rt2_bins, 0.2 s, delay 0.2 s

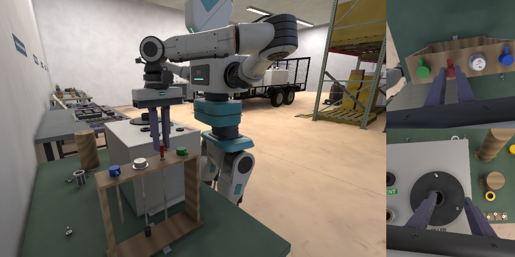R 409 -148 391, 36 9 -93, 1 -100 -9, 62. L 454 358 327, 0 0 -100, 98 19 0, 20. Base. Camera 576 847 522, -40 -87 -28, -91 42 -2

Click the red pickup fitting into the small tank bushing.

0 128 128 128 128 128 128 132 128 128 147 128 128 128 254 128 128 128
